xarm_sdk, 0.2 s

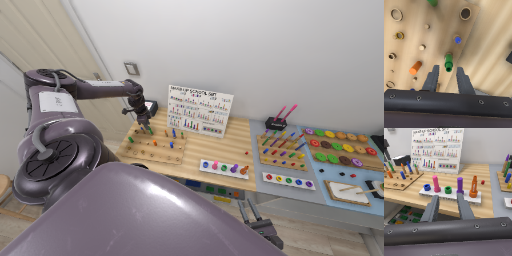R 302 -102 143, 71 67 -22, 69 -73 0, 33. L 384 567 114, -1 -1 -100, 77 64 -1, 33. Base. Head 34 53. Camera 115 43 767, 50 33 -80, 55 -83 0
right.set_servo_cartesian([302.0, -102.4, 143.1, -179.7, -77.1, 43.1])
right.set_gripper_position(259)
left.set_servo_cartesian([383.5, 567.4, 113.8, -179.4, 0.1, 129.5])
left.set_gripper_position(253)
base.move(0.0, 0.0, 0.0)
head.move(33.6, 52.8)

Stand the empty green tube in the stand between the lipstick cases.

right.set_servo_cartesian([302.2, -102.5, 143.0, -179.6, -77.1, 43.0])
left.set_servo_cartesian([384.2, 566.9, 93.5, -179.5, 0.2, 129.5])
